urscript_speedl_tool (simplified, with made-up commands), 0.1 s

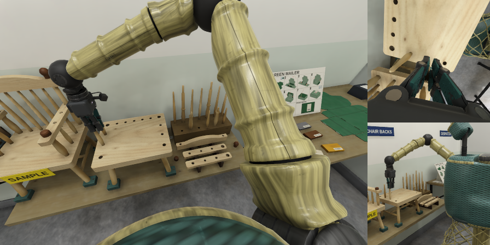R -378 422 431, -2 100 0, 24 0 -97, 9. Base. Head -24 43. Camera 780, 0 68 73, 100 0 0

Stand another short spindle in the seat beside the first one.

speedl(in_tool([-0.012, 0.006, -0.069, 0.00, 0.00, 0.00]), a=5)
rq_move(194)
set_base([0.000, 0.000, 0.00])
set_head([0.00, 0.00])
